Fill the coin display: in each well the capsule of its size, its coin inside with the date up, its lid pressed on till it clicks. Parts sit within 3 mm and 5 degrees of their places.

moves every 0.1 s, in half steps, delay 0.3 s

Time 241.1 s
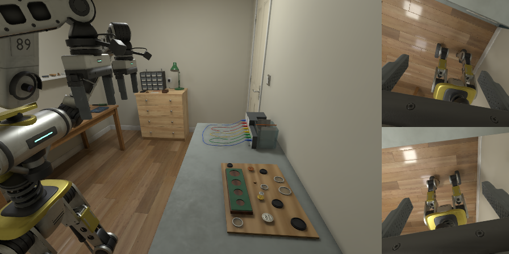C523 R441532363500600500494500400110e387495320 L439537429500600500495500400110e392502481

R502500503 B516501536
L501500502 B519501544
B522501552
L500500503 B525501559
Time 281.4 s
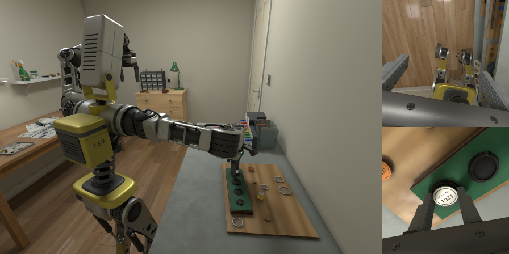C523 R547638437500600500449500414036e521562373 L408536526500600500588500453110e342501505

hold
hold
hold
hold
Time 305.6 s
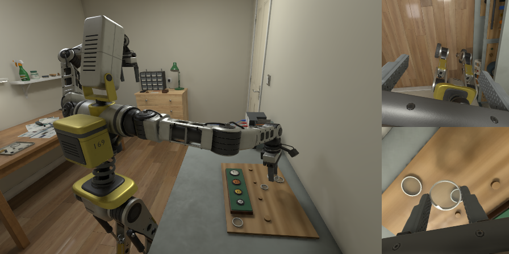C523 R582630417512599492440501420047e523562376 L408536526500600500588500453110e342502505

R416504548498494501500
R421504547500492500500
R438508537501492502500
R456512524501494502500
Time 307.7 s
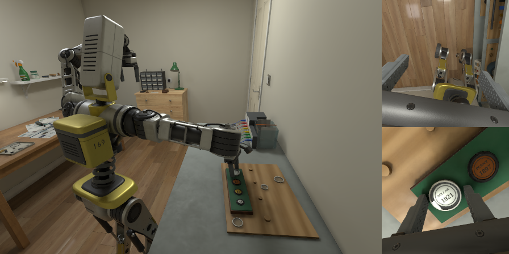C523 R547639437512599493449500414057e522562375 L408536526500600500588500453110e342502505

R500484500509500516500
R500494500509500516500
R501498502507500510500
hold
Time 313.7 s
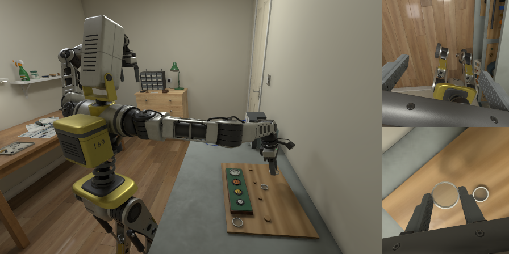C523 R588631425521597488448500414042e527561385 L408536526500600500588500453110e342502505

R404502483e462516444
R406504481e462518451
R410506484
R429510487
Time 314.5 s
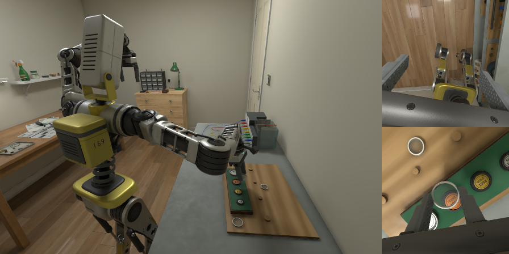C523 R550631419521597488448501414042e512566360 L408536526500600500588500453110e342501505

hold
R493510505
R487520507
R487522507
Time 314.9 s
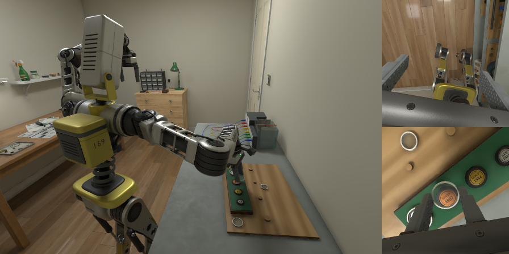C523 R548632418521597488448500414042e511566359 L408536526500600500588500453110e342501505

R491518504
R495516503
R497514502
R498510501
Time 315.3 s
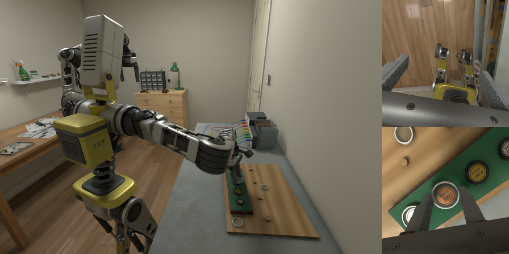C523 R546636419521597488448500414042e512565360 L408536526500600500588500453110e342501505

R500504500500500500510
hold
hold
hold
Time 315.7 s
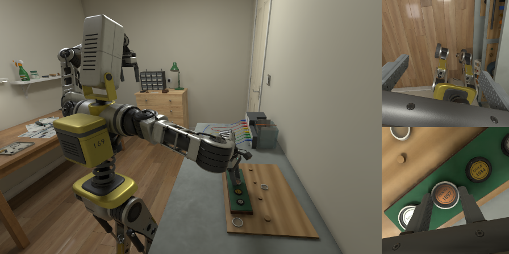C523 R546638420521597488448500414042e512565361 L408536526500600500588500453110e342501505

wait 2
R500492500507500513500
R500484500513500522500
R500486500517500527500e488510487
R500494500516500526500e493512493
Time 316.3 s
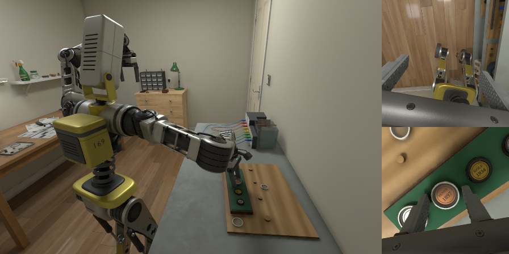C523 R546638420520597488449500414052e512565361 L408536526500600500588500453110e342501505

R500498500510500517500
hold
hold
R501500502500500500474
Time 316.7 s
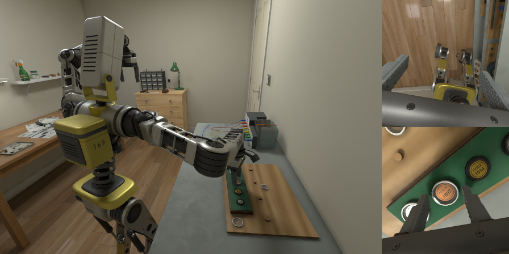C523 R546636420503600498448500414052e510567359 L408537526500600500588500453110e342502505

hold
R500500500
hold
R500502500
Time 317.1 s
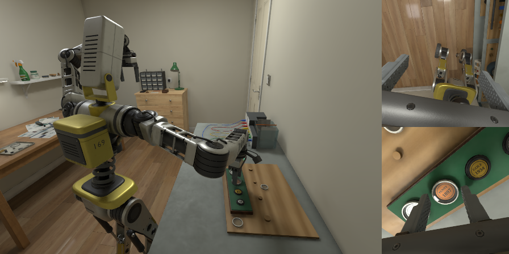C523 R546636420500600500448500414034e510567359 L408536526500600500588500453110e342502505

R500506500
R500512500
R500516500
R500518500
R500522500
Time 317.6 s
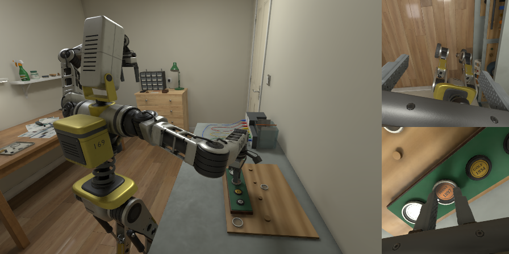C523 R546636420500600500448500414026e510567359 L408536526500600500588500453110e342502505

R500524500
R500524500
hold
hold
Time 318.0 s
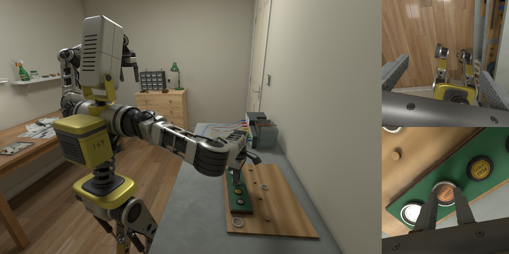C523 R546638420500600500448500414026e511566359 L407536525500600500588500453110e342502505

R500504500
R498486494
R493468470500504500500e470512472
R486458443502510499521
R483472421502514499500
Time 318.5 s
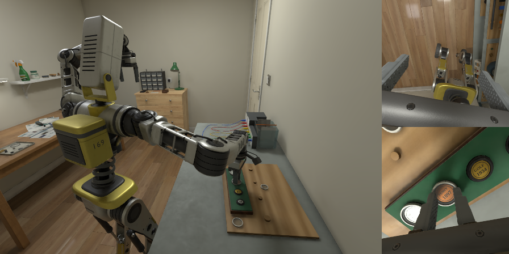C523 R546638420500600500448500414026e511566359 L407537526500600500588500453110e342502505

R482490410500514500500
R481498405498514501500e423510451
R479500405498514501500e424510459
R480502406500514500500e426502465
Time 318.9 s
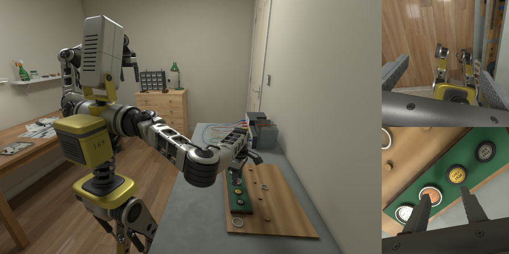C523 R543631407500600501442501419047e497568348 L408536525500600500588500453110e342502505

R480504406500514500500e427500471
R482512410500514500500e435498478
R483522418498514501500e448486483
R489532444498514501500e473476490
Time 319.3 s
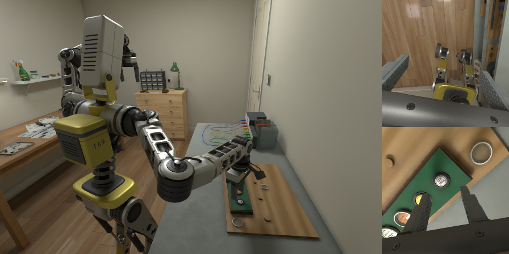C523 R539631386500600500434500425047e481570340 L408537526500600500588500453110e342502505

R495536472500514500500e492478496
R497524490e503488500
Re503492500
hold
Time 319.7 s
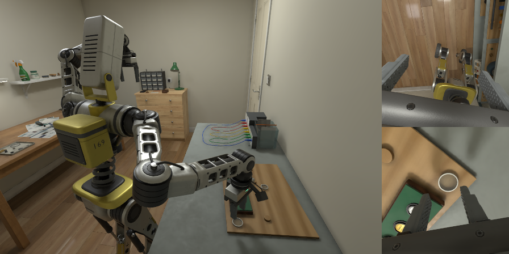C523 R536635372500600500427500431047e474567338 L408536525500600500588500453110e342502505

hold
hold
hold
R501516502500522500500e511484502
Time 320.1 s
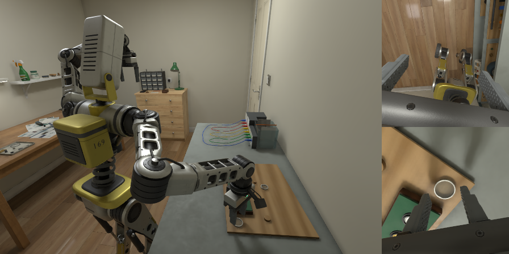C523 R535638371500600500425500434047e474565338 L408536526500600500588500453110e342502505

R501530502500540500500e523474505
R503530500500532500500e521476505
R500518500500514500500e512486503
R500508500500504500500e510484503
R500504500500502500479e510486503
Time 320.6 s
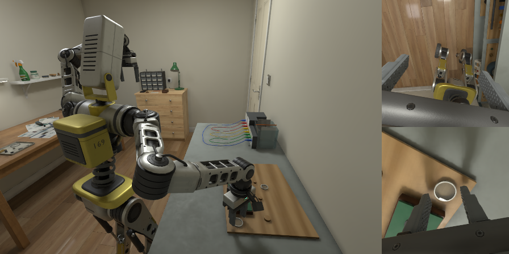C523 R535641371500600500416500446047e476562338 L408537526500600500588500453110e342502505

Re507492503
hold
hold
hold
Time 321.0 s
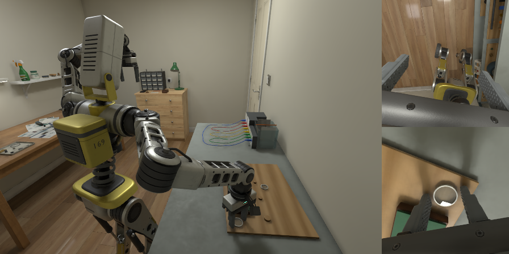C523 R536644371500600500412500452036e479558339 L408536526500600500588500453110e342501505

hold
R500484500500498500500
R501466502500494500500
R503448510500486500500
R506440523500478500500e501484502
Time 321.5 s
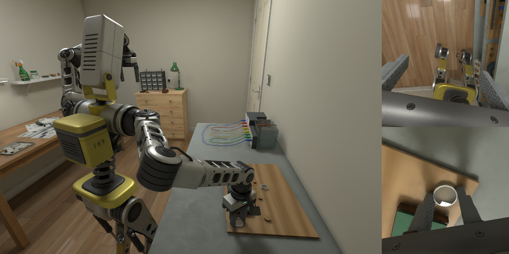C523 R536644371500600500413500451036e479558339 L408536526500600500588500453110e342501505

R517452544500474500500e523494508
R526474567500472500500e550502518
R533490580500472500500e565506525
R534498582500472500500e568510530
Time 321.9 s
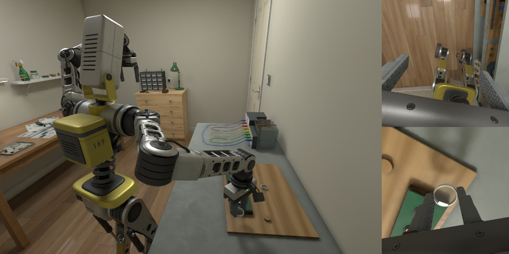C523 R537633375500600500419500441036e478555339 L408537526500600500588500453110e342501505

R531500578500474500500e570510536
R528504573500474500500e564508538
R522508555502472499500e547506531
R516512536502474499500e530508521
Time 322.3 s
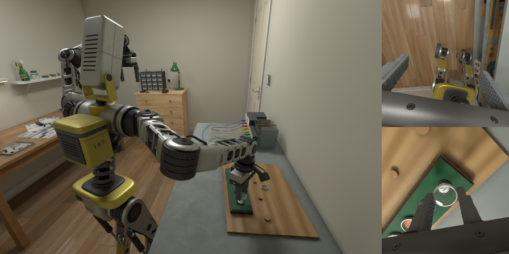C523 R544630391500600500433500426036e490556344 L408536526500600500588500453110e342502505

R507508517500484500500
R502502506
hold
hold
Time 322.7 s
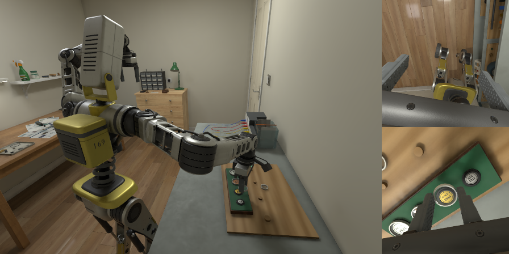C523 R548632402500600500449500414036e502558351 L408536526500600500588500453110e342502505

R489510505
R481520511
R481522511
R486520508
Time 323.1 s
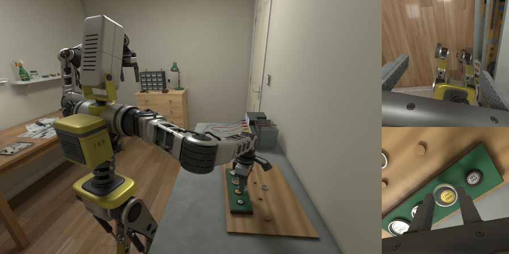C523 R548632402500600500449500414036e502558351 L408536526500600500588500453110e342502505

R491516504
R496514501
R500508500
R500504500500500500510
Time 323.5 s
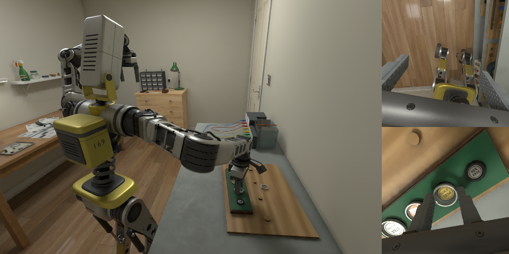C523 R544637405500600500449500414036e502557351 L408536526500600500588500453110e342502505

hold
R500502500
hold
hold
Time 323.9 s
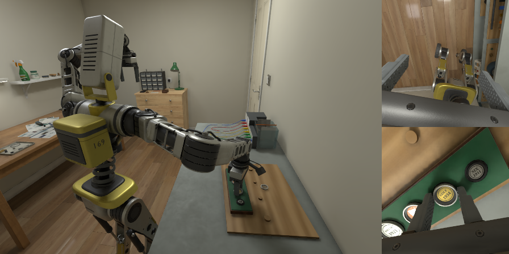C523 R544638405500600500449500414046e503557352 L408536526500600500588500453110e342502505

hold
R500490500
R500482500
R500486500
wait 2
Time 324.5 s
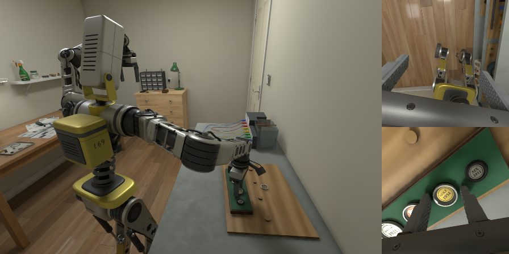C523 R544638405500600500449500414046e503557351 L408536526500600500588500453110e342502505

R500500500500500500474
hold
hold
hold
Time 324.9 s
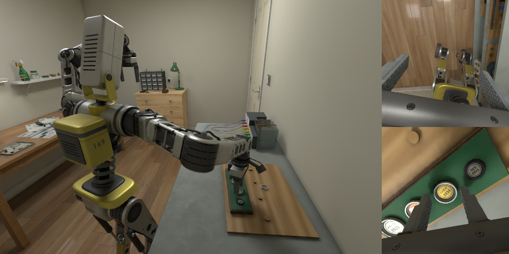C523 R544636405500600500449500414046e502557351 L408536526500600500588500453110e342502505

hold
R500506500
R500512500
R500516500
R500518500
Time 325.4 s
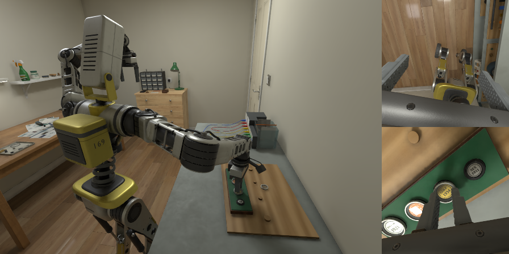C523 R544636405500600500449500414020e502557351 L408536526500600500588500453110e342502505

R500522500
R500526500
hold
R500524500501500502500
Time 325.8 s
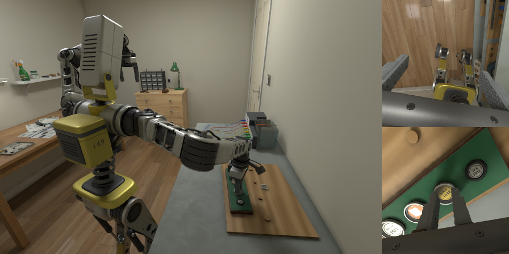C523 R544637405501600500449500414020e503557352 L407536526500600500588500453110e342502505

hold
hold
R500508500e500508500
R503492500e496508498
R522472507
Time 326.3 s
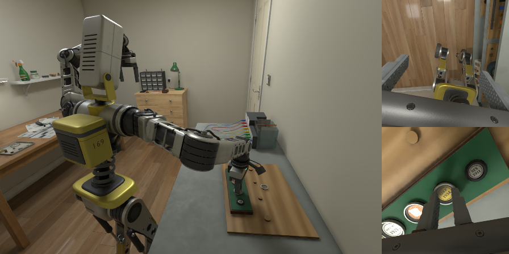C523 R544638405501600500449500414020e503557352 L407537526500600500588500453110e342502505

R542456514500500500521
R563468523
R579488527
R584498528
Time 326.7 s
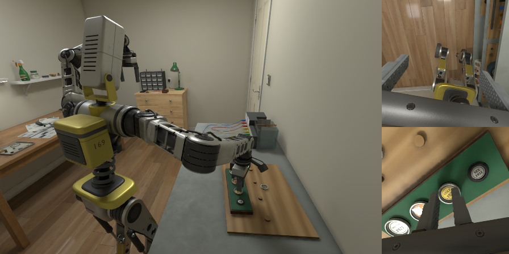C523 R547634406500600500449500414020e503558352 L408536526500600500588500453110e342502505

R581502528
R577512526
R571524523
R548534515
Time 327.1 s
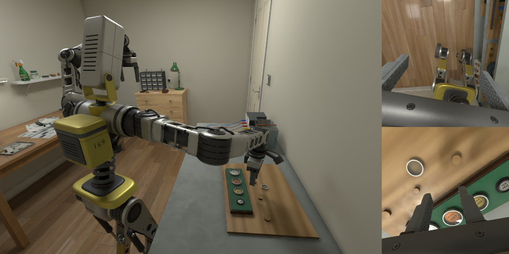C523 R563631411499600500449500414041e512559361 L408536526500600500588500453110e342502505

R522534507
R507520500
hold
hold
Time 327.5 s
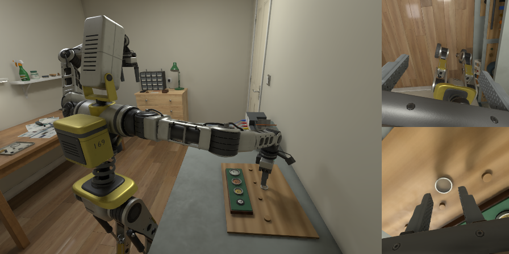C523 R576636415499600500449500414041e521561373 L408536526500600500588500453110e342502505

R500500500
R500502500
R500516500
R500530500
R501528502
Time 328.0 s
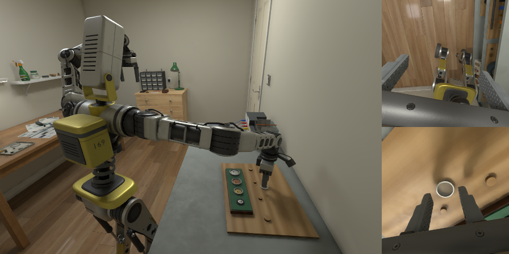C523 R576638415500600500449500414041e522561374 L408536526500600500588500453110e342502505

R498520501
R498510501
hold
hold
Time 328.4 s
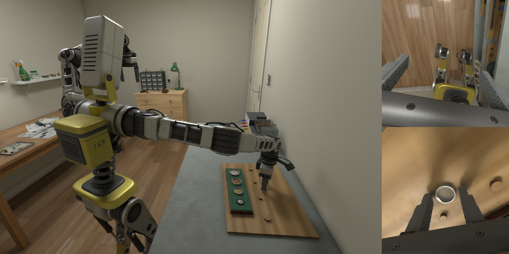C523 R576643415500600500449500414041e523561375 L408536526500600500588500453110e342502505

R500500500500500500479
hold
hold
hold
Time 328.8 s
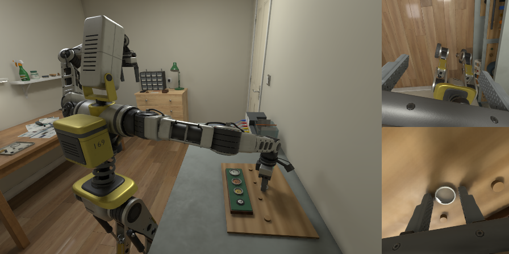C523 R576644416500600500449500414039e523562376 L408536526500600500588500453110e342502505

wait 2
R502482499
R499460498
R486442488
R470438475
R450456457500500500500e455496434
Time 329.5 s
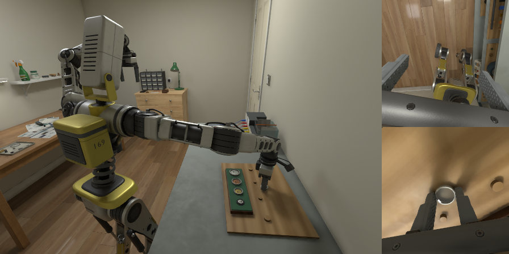C523 R576641415500600500449500414031e522561374 L408536526500600500588500453110e342502505

R433478444e444498425
R426494437e436496428
R426500437e433490434
R427504436e431490441
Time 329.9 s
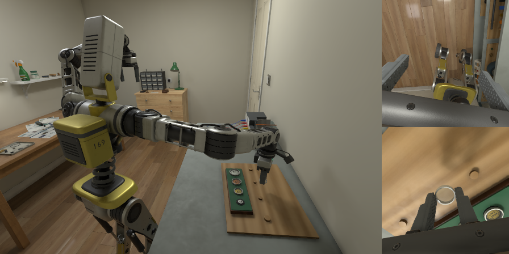C523 R570631410500600500449500414031e516560365 L408537526500600500588500453110e342502505

R432504443e431488448
R446510455e448490466
R463512470e465494478
R482510486
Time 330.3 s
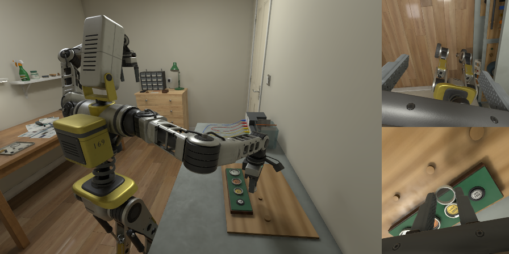C523 R555630397501600500449500414031e502558351 L408536526500600500588500453110e342502505

hold
R500500500
hold
R500502500
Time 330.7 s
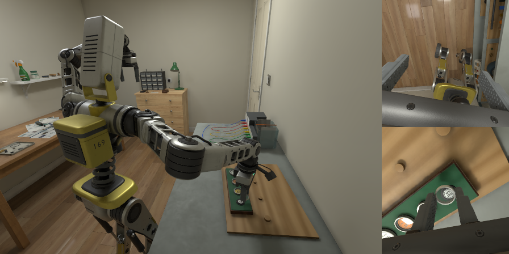C523 R546632390500600500449500414031e493557345 L408536526500600500588500453110e342502505

R491510501
R485518503
R485520503
R488518504
R494516502
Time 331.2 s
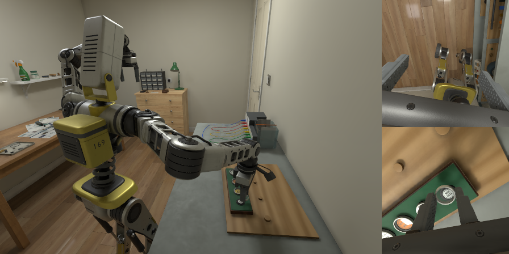C523 R545633390500600500449500414031e493557345 L408536526500600500588500453110e342502505

R498514501
R500510500
R500504500500500500510
R500502500
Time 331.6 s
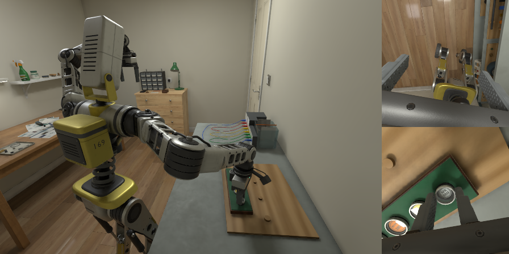C523 R543637391500600500449500414031e493557345 L408536526500600500588500453110e342502505

hold
hold
hold
hold
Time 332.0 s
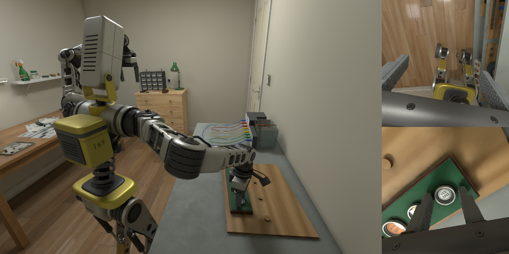C523 R543639391500600500449500414041e493557345 L408536526500600500588500453110e342502505

R500490500
R500482500
R500486500
hold
hold
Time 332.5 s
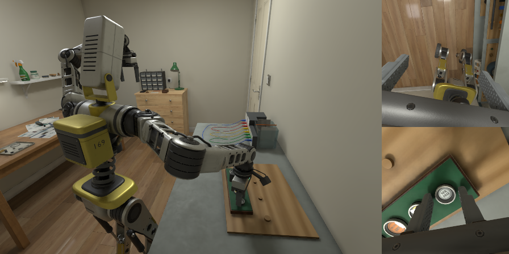C523 R543637391500600500449500414041e493556345 L408536526500600500588500453110e342502505

R500500500500500500475
hold
hold
hold
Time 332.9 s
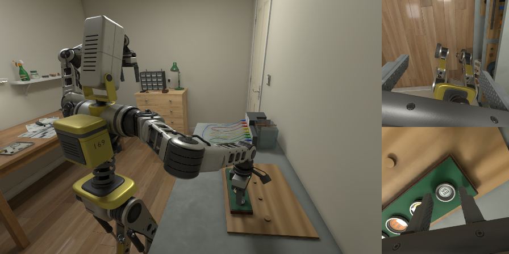C523 R543636391500600500449500414039e493556345 L408536526500600500588500453110e342502505

hold
R500506500
R500512500e499510498
R500518500
R500518500
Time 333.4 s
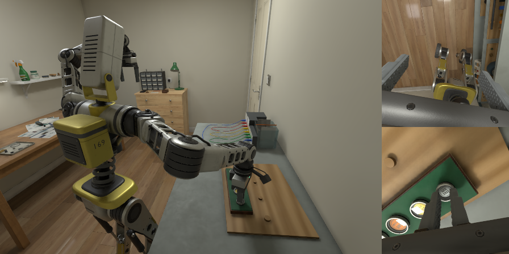C523 R543636391500600500449500414016e493556345 L408536526500600500588500453110e342502505

R500522500
R500526500
hold
hold
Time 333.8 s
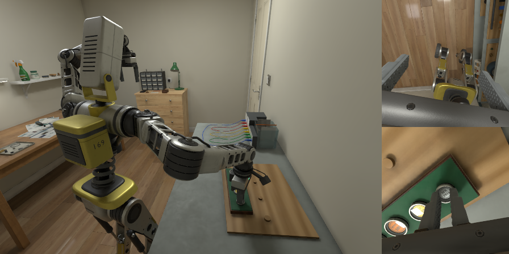C523 R543638391501600500449500414016e493557345 L407536526500600500588500453110e342502505

hold
R502506499
R502484499
R500448500
R497416500500500500540e480490490
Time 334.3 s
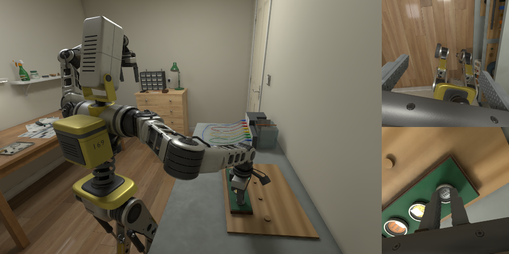C523 R543638391500600500449500414016e493557345 L407537526500600500588500453110e342502505

R497404500500500500540e481490491
R502410499500500500540e484492492
R500428500500500500540e493494497
R500448500500500500540
